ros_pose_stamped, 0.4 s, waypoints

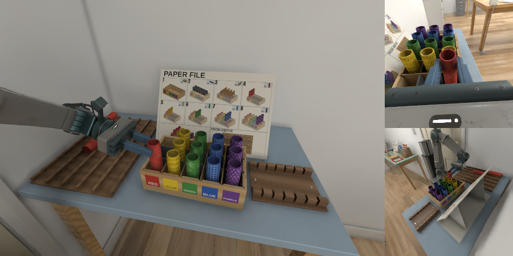R 412 -101 131, 6 -96 -27, -100 -6 0, 29. Camera 95 -320 427, 80 26 -54, 30 -95 -1
pose: {position: {x: 0.4123, y: -0.1007, z: 0.1309}, orientation: {x: 0.581, y: -0.544, z: 0.441, w: 0.415}}
gripper: {position: 0.0288}

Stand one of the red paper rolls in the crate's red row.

pose: {position: {x: 0.4123, y: -0.1006, z: 0.1049}, orientation: {x: 0.582, y: -0.545, z: 0.440, w: 0.413}}
gripper: {position: 0.0227}
